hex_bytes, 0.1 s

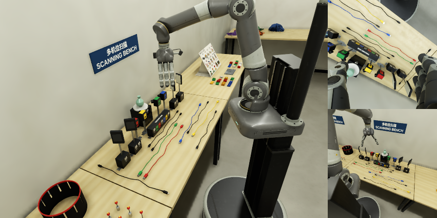R -24 486 1146, 0 100 0, 3 0 -100, 152, tips 0 -92 176, 30 90 178, 0 90 178, -30 90 178. Base. Camera 956, -4 52 85, 100 8 0

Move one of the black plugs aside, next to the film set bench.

8007F880280080080000080080080080080080080080080080080080080080073C
